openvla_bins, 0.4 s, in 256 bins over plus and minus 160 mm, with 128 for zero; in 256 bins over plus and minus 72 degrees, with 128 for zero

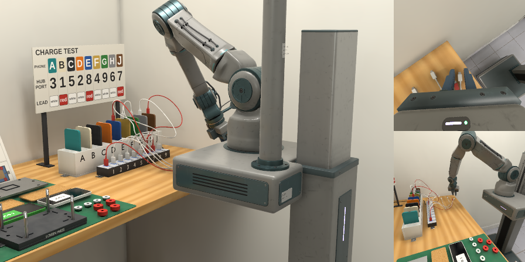R 124 70 1914, 43 83 36, 41 18 -90, 21. Base. Camera 503, 0 -98 -20

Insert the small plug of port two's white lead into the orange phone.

128 131 129 128 129 128 49 128 128 128
